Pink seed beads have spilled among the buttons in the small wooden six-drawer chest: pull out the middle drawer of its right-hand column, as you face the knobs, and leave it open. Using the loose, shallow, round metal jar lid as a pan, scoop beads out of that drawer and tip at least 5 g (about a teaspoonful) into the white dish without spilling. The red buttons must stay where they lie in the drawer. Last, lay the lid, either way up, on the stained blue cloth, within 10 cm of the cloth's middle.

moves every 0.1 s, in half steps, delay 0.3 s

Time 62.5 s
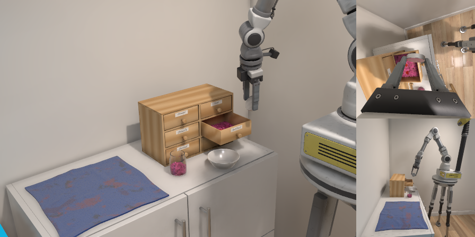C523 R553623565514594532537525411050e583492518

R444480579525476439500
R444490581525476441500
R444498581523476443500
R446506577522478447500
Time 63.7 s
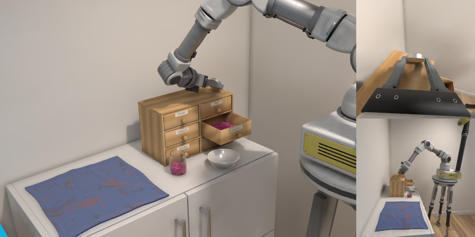C523 R529620595558541570577500436050e543531522

R486516484
R488514486
R491510491
R495506493500500502510
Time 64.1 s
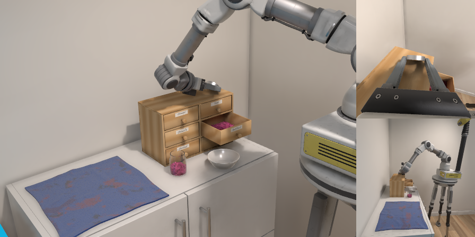C523 R526621592559540570577500436050e541534521

hold
hold
R502500502
hold
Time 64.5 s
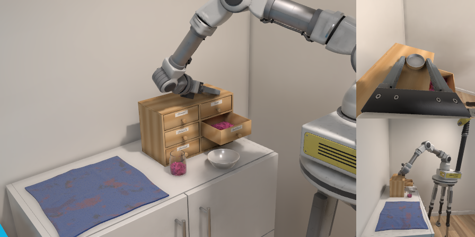C523 R525623591558540570577500436060e540534520

hold
R500500500
hold
hold
R500482500e509488505
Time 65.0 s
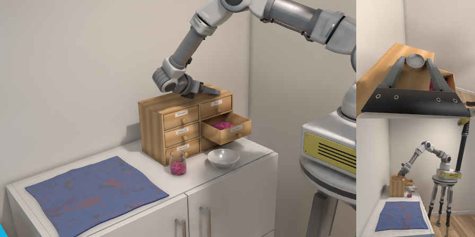C523 R525623591558541570577500436060e540534520

R497468504498500500500
R489468523493500505500
R478482539489500508500
R481492534
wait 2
